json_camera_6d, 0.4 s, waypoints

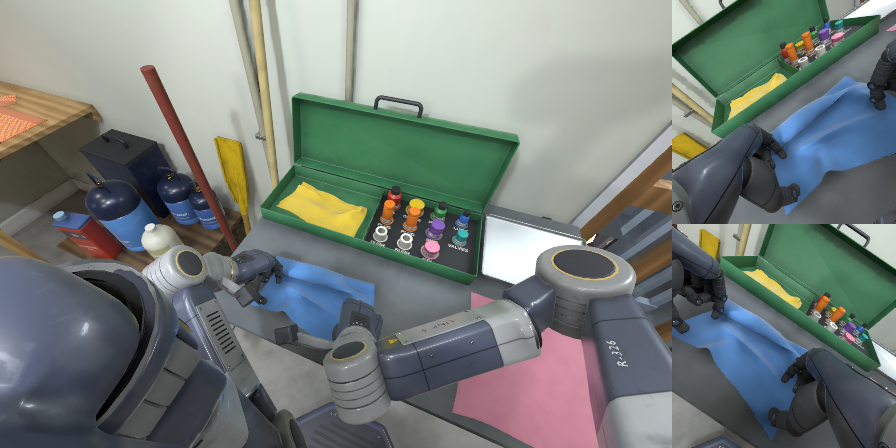R 13 217 557, -15 60 78, 30 -73 62, 25, tips 15 19 124, 15 74 126, 7 43 74, -10 40 66, -22 39 59. L -145 144 617, 14 69 71, -46 68 -57, 25, tips 15 -19 124, 15 -74 126, 7 -43 74, -10 -40 66, -22 -39 59. Base. Head 22 50. Camera 588, 0 -64 -77
{"right": {"position": [0.013, 0.217, 0.557], "rotation": [-0.942, -0.329, 0.070, 0.300, -0.728, 0.616], "gripper": 0.025, "thumb": [0.015, 0.019, 0.124], "index": [0.015, 0.074, 0.126], "middle": [0.007, 0.043, 0.074], "ring": [-0.010, 0.040, 0.066], "little": [-0.022, 0.039, 0.059]}, "left": {"position": [-0.145, 0.144, 0.617], "rotation": [0.875, 0.251, -0.415, -0.465, 0.677, -0.571], "gripper": 0.025, "thumb": [0.015, -0.019, 0.124], "index": [0.015, -0.074, 0.126], "middle": [0.007, -0.043, 0.074], "ring": [-0.010, -0.040, 0.066], "little": [-0.022, -0.039, 0.059]}, "base": [0.000, 0.000, 0.000], "head": [0.385, 0.872]}

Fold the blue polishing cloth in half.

{"right": {"position": [0.013, 0.222, 0.563], "rotation": [-0.942, -0.329, 0.070, 0.300, -0.728, 0.616], "gripper": 0.025, "thumb": [0.015, 0.019, 0.124], "index": [0.015, 0.075, 0.126], "middle": [0.007, 0.043, 0.074], "ring": [-0.010, 0.040, 0.066], "little": [-0.021, 0.039, 0.059]}, "left": {"position": [-0.145, 0.149, 0.623], "rotation": [0.875, 0.251, -0.413, -0.464, 0.677, -0.571], "gripper": 0.025, "thumb": [0.015, -0.019, 0.124], "index": [0.016, -0.074, 0.126], "middle": [0.007, -0.043, 0.074], "ring": [-0.010, -0.040, 0.066], "little": [-0.021, -0.039, 0.059]}, "base": [0.000, 0.000, 0.000], "head": [0.385, 0.872]}
